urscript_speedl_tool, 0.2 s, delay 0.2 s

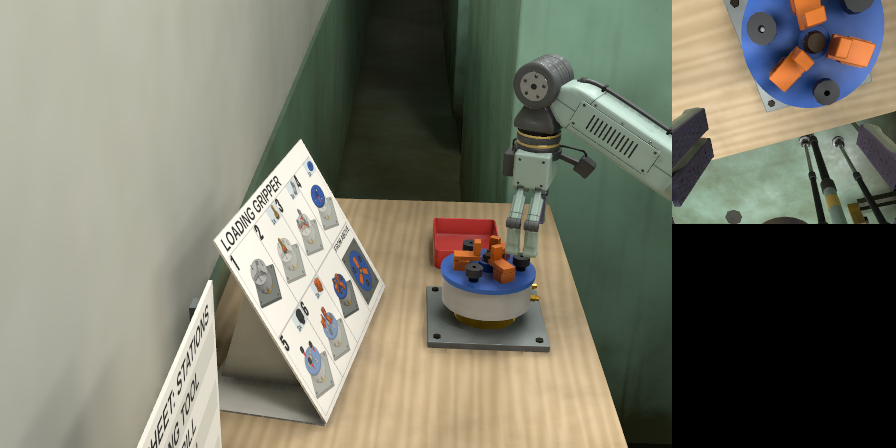R 297 620 1357, 0 100 0, 37 0 93, 117. Base. Camera 1656, 0 40 92, 100 0 0

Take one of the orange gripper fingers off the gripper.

speedl(in_tool([0.198, 0.064, -0.011, 0.00, -0.01, -0.52]), a=5)
rq_move(113)
set_base([0.000, 0.000, 0.00])
